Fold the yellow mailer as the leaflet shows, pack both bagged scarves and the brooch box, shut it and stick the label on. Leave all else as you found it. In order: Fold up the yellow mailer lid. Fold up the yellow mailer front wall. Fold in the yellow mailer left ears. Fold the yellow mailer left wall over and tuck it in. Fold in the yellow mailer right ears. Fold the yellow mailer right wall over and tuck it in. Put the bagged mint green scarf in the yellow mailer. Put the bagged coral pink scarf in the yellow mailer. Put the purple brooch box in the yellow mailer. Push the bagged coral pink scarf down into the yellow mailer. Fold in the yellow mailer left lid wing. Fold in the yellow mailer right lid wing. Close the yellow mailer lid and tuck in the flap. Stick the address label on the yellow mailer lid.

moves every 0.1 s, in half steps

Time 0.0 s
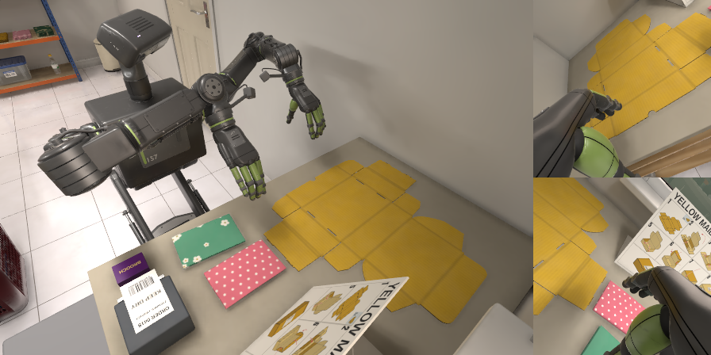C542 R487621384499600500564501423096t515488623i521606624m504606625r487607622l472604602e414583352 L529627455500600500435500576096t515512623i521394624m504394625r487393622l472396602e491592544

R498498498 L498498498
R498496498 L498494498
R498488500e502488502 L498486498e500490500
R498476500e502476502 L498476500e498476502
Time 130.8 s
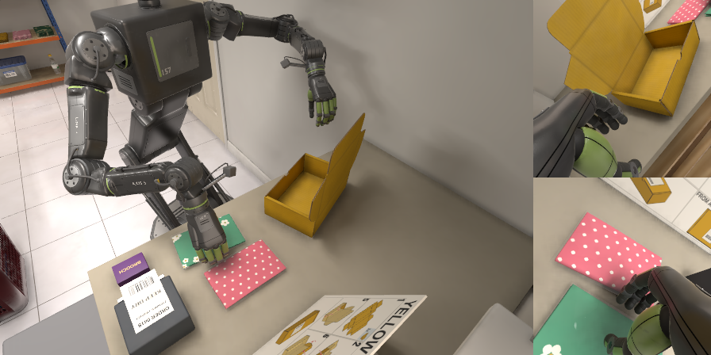C542 R467659363495597523548522415042t515518624i521575625m504576625r488576621l473577610e385623389 L543628469502600491472509596049t515485624i521421626m504421626r487420622l472418610e519583571

R480512529500494500500
R472502543500492500500
R467498548500492500500
R467498550500490500500
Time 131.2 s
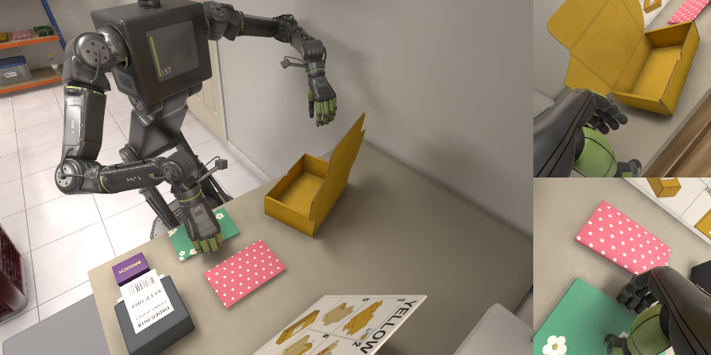C542 R461660372494597522553522418042t515518624i521576625m504576625r488576621l473577610e378625392 L543628469502600491472509596049t515485624i521421626m504421626r487420622l472418610e519583571

R467500548500490500500
R470496544500492500500
R478478533494496496500
R485464521485498489500
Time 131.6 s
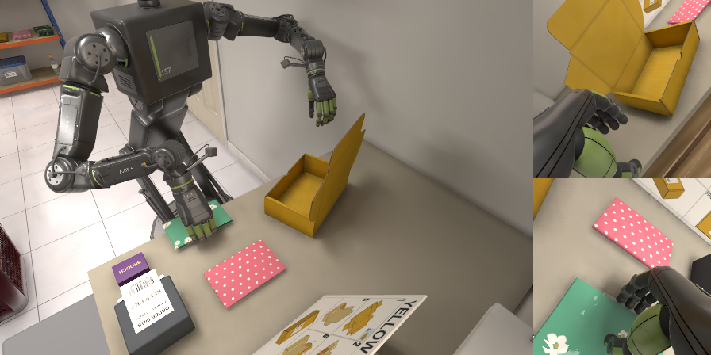C542 R456657380495598518557517420042t515518624i521576625m504576625r488576621l473577610e371626394 L543628469502600491472509596049t515485624i521421626m504421626r487420622l472418610e519583571

R481474523475500487500
R472492535467502484500
R465504546461500480500
R461506554455500478500
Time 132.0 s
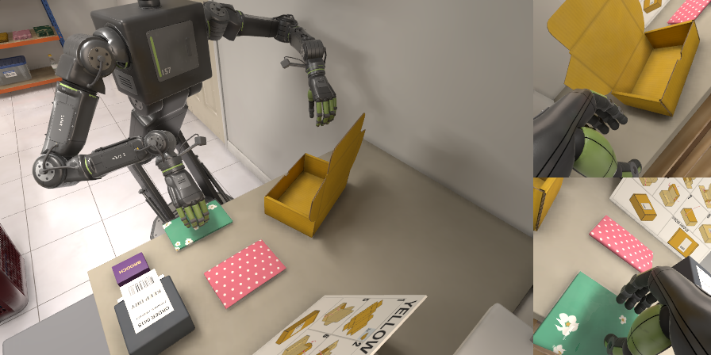C542 R450656388509599492558488419042t515519624i521575625m504576625r488576621l473577610e359626399 L543628469502600491472509596049t515485624i521421626m504421626r487420622l472418610e519583571

R461510548453500473500
R464516536453500471500
R467522526454500469500e435494561
R471524520456500470500e449494555
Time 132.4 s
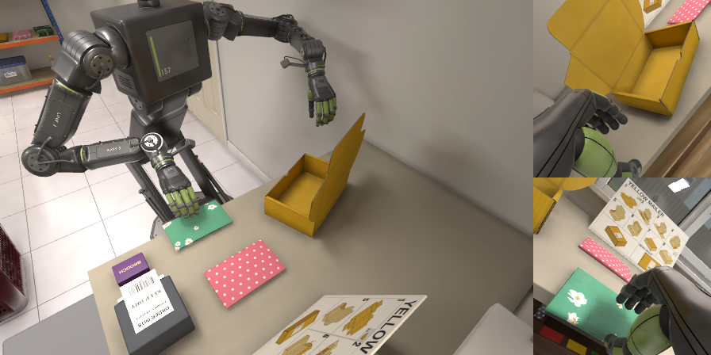C542 R444659394530586459550449430042t515518624i521575625m504576625r488576621l473577610e343626413 L543628470502600491472509596049t515485624i521421626m504421626r487420622l472418610e519583571

R477524517457500472500e467500550
R483524513459500472500e486508539
R491522510463500474500
R496518504469498478500
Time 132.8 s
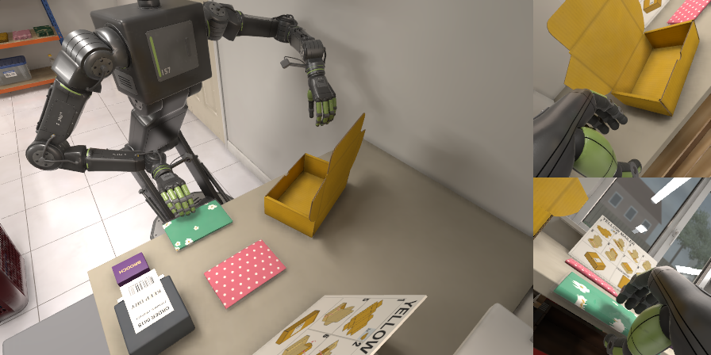C542 R441663396545564437537423448042t515518624i521575625m504576625r488576621l473577610e339628422 L543628470502600491472509596049t515485624i521421626m504421626r487420622l472418610e519583571

R507510490481498487500
R515506479492500494500
R511502481
hold
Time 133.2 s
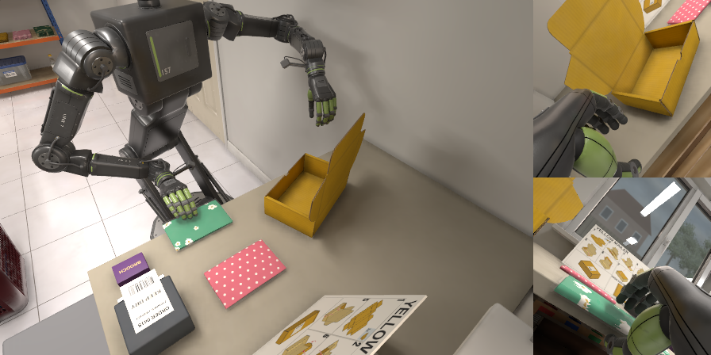C542 R444664393548557433533418453042t515518624i521575625m504576625r488576621l473577610e342630422 L543628469502600491472509596049t515485624i521421626m504421626r487420622l472418610e519583571

R498498500500500500500
R498498500
Rt500504500i500496500m500496500r499496500l500497500
hold
R500498500t500504500i500496500m500496500r500496500l500497500
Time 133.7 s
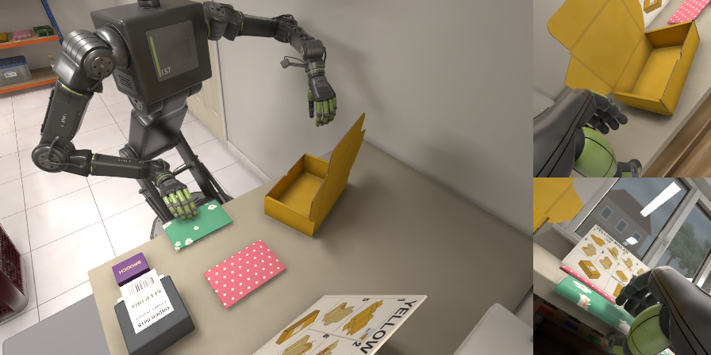C542 R444664393548557433533418453035t515522624i521572625m504572625r487572621l473575610e342630422 L543628470502600491472509596049t515485624i521421626m504421626r487420622l472418610e519583571

Rt500503500i500496500m500496500r500496500l500496500
Rt500503500i500496500m500496500r500496500
Rt500503500i500496500m500496500r500496500l500496500
Rt500503500i500496500m500496500r500496500l500495500
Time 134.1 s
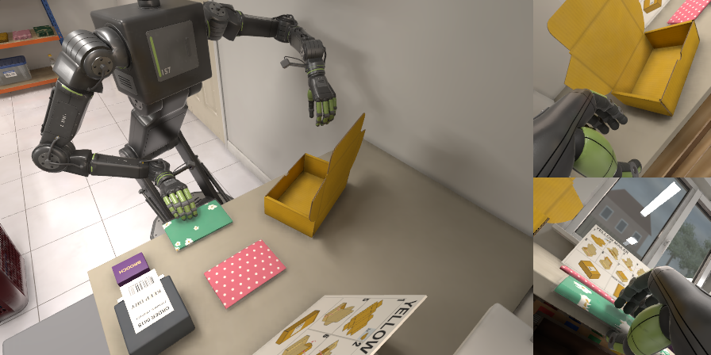C542 R444664393548557433533418453028t515525624i521567625m504567625r487567621l473571610e342630422 L543628470502600491472509596049t515485624i521421626m504421626r487420622l472418610e519583571

Rt500503500i500496500m500496500r500496500l500495500
Rt500504500i500496500m500496500r500496500l500495500
Rt500498500i500496500m500496500r500496500l500494500
Ri500496500m500496500r500496500l500494500
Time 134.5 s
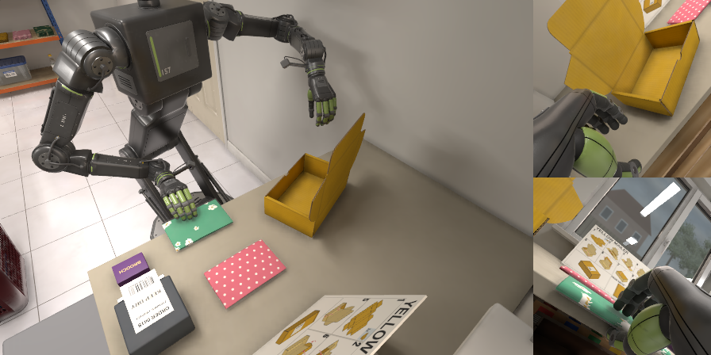C542 R444664393548557433533418453022t515526624i521564625m504564625r487562621l472563610e342630422 L543628470502600491472509596049t515485624i521421626m504421626r487420622l472418610e519583571

Rt500503500i500499500m500499500r500496500l500497500
Rt501509499i500498499m500499499
hold
Rt500507499i500495499m500497499l500498500
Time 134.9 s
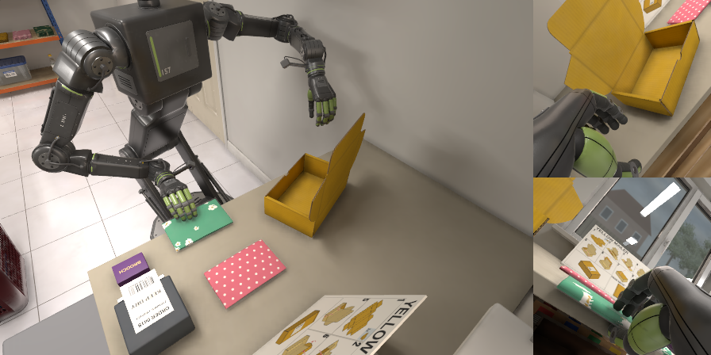C542 R444664393548557433533418453017t516531624i521563625m504564625r487560621l472561610e342630422 L543628470502600491472509596049t515485624i521421626m504421626r487420622l472418610e519583571

Rt500506499i500494499m500496499r500498499
Rt500506498
R498500500500500500500t500507498i500493498m500495499r501497499l500499500
Rt500508498i499492498
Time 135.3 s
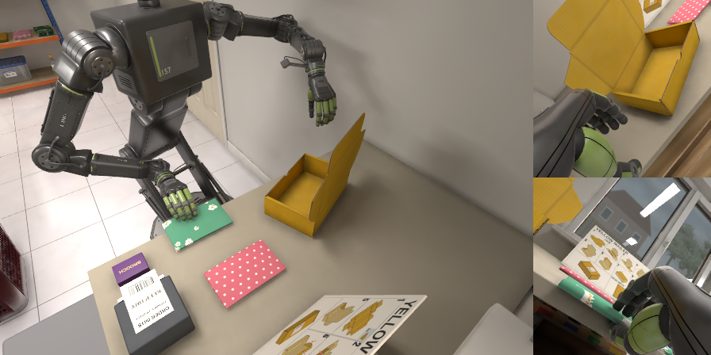C542 R444664393548557433533418454013t515534623i521562625m504562625r488560621l472559610e342630422 L543628470502600491472509596049t515485624i521421626m504421626r487420622l472418610e519583571

R498500500t500508498i499491497m500494498
Rt501509498l500499500
R498500500i500491497r500497499
Rm501494498
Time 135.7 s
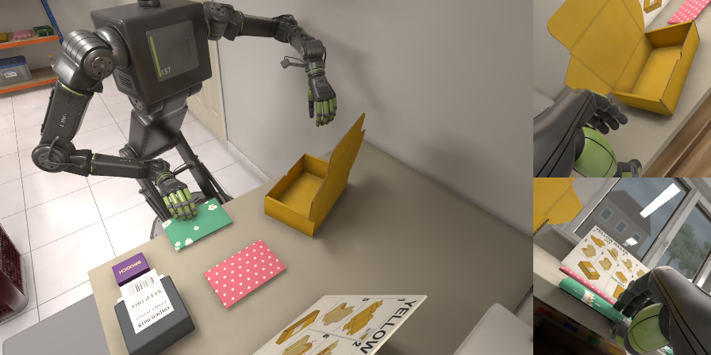C542 R444664393548557433533418454012t515534623i521561625m504562625r488560621l472558610e342630422 L543628470502600491472509596049t515485624i521421626m504421626r487420622l472418610e519583571

Rl500499500
R498498502
hold
R498496500
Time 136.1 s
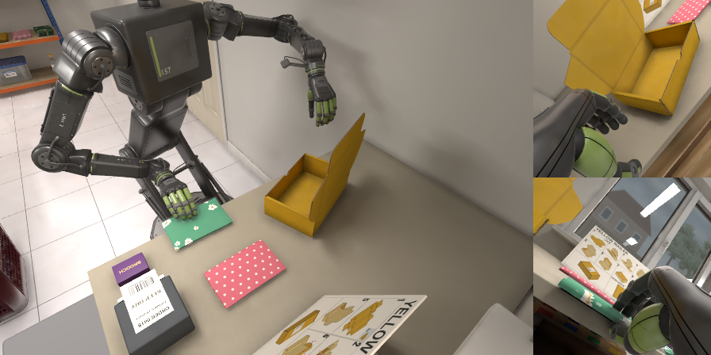C542 R444663393548557433533418454012t516534623i521561625m504561625r488559621l472557610e342630422 L543628470502600491472509596049t515485624i521421626m504421626r487420622l472418610e519583571

R500490498502500500500
R502480494504500502500
R511462483508500504500
R518448469512500509500t500510497l500499500
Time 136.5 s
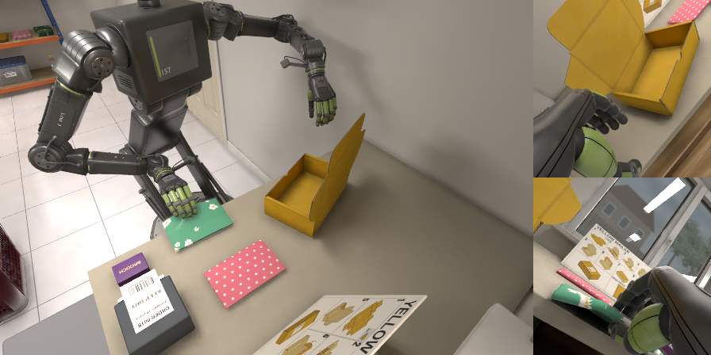C542 R446658390546562436536421450011t516534624i521560625m504560625r488558621l472557610e342629420 L543628470502600491472509596049t515485624i521421626m504421626r487420622l472418610e519583571

R526438461514500509500
R530430456514502509500e518494461
R535420450513502511500e531494450
R537416448515500511500e539492442
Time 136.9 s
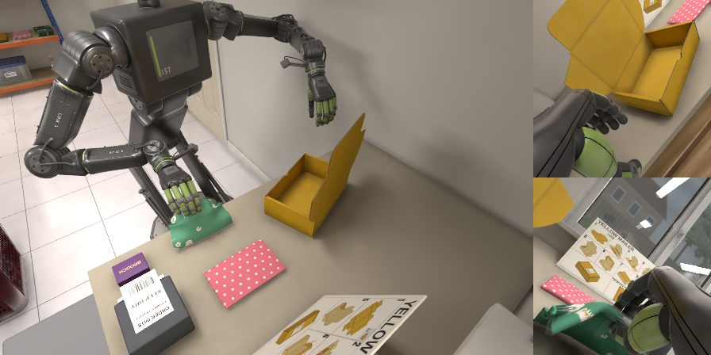C542 R453643381540571443541430442010t516534623i521560625m504560625r488558621l472557610e346627412 L543628469502600491472509596049t515485624i521421626m504421626r487420622l472418610e519583571

R539414448516498509500e552492437
R543414452514498509500e564492435
R556420467514496509500e583498442
R569432486512492509500e599502455
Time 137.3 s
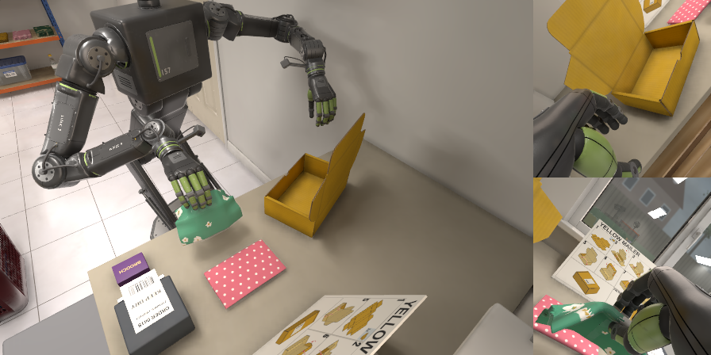C542 R464625372537579452548439436010t516534623i521560625m504560625r488558621l472557610e360626398 L543628469502600491472509596049t515485624i521421626m504421626r487420622l472418610e519583571

R582450508508488506500e606508474
R589468529504486502500e605512490
R590480543502484500500e596514503
R589488549500484500500e590510511
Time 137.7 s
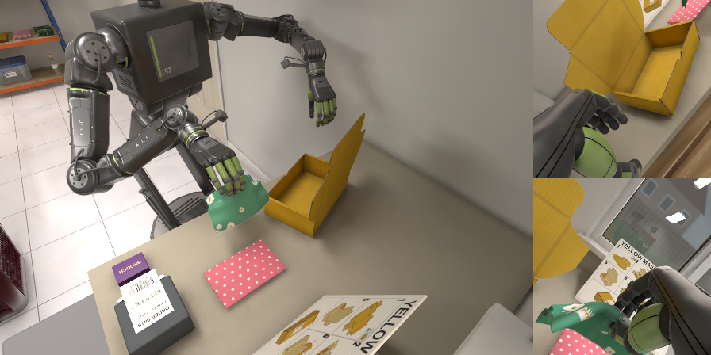C542 R484620379539582458556443440010t516534623i521560625m504560625r488558621l472557610e382628395 L543628469502600491472509596049t515485624i521421626m504421626r487420622l472418610e519583571

R587492551500484500500
R587492551500484498500
R587492549500482498500
R587492549500482498500
